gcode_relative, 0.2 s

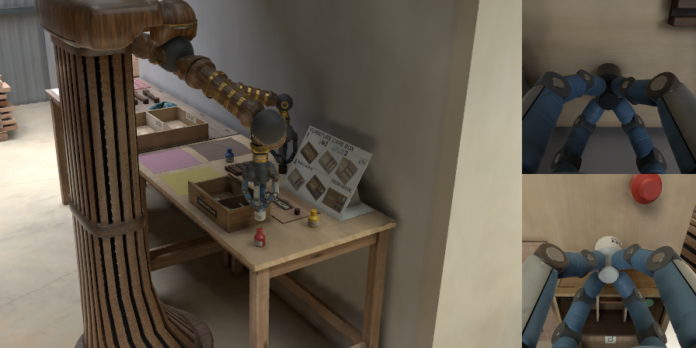R 385 -314 978, 1 0 -100, -71 71 -1, 19, tips 0 -19 178, 18 0 179, 0 19 178, -20 0 179. L 808 143 916, 0 0 -100, -71 71 0, 19, tips 0 17 179, 19 0 178, 0 -21 179, -20 0 178. Base. Camera -843 -2199 2045, 50 77 -39, 84 -54 1

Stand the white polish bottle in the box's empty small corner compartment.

T1 G91 G1 X1.2 Y3.6 Z35.5 A0.0 B0.0 C0.0 S3.9
T2 G91 G1 X0.0 Y0.0 Z0.0 A0.0 B0.0 C0.0 S3.9
